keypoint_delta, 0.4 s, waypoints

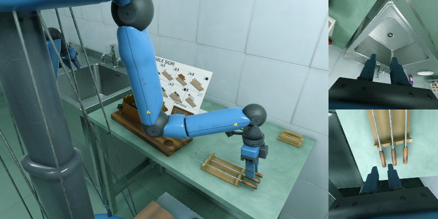R 310 614 599, 13 99 -10, 59 1 81, 24. L -472 429 1166, 7 82 57, -99 0 13, 36. Base. Camera 704, 0 51 86, 100 0 0

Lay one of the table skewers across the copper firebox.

R501553498502501501503500500 L499500501 B500500500
